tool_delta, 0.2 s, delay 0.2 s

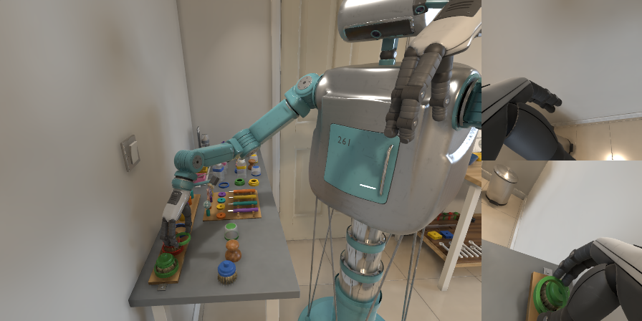R -201 464 593, 1 100 0, -45 1 -89, 48, tips 15 13 125, 24 76 125, 7 76 125. L 220 78 305, 0 100 0, 82 0 57, 96, tips 15 12 123, 21 -106 124, 4 -106 125. Base. Camera 570, -2 37 93, 100 5 0

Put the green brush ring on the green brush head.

R471549512499499514485t500505500i499497499m500497499 L500500500500500500500 B500500500
